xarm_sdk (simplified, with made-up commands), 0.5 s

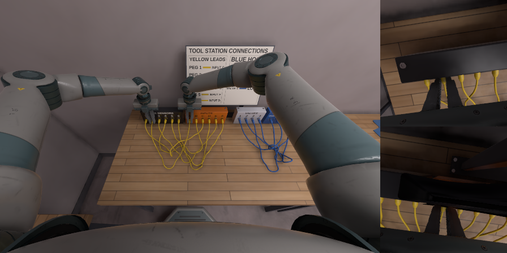R 674 3 60, -1 0 -100, 0 -100 0, 12. L 671 241 60, -1 0 -100, 0 -100 0, 12. Base. Head 0 52. Camera 131 1 701, 61 0 -79, 0 -100 0
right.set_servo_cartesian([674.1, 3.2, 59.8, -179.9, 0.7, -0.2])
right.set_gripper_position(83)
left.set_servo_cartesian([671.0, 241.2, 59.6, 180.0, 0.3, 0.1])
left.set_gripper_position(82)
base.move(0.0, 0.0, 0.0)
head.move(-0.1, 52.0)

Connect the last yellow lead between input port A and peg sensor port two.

right.set_servo_cartesian([672.2, 3.4, 59.4, -180.1, 0.6, -0.3])
right.set_gripper_position(196)
left.set_servo_cartesian([670.0, 241.3, 58.9, 179.9, 0.1, 0.1])
left.set_gripper_position(175)
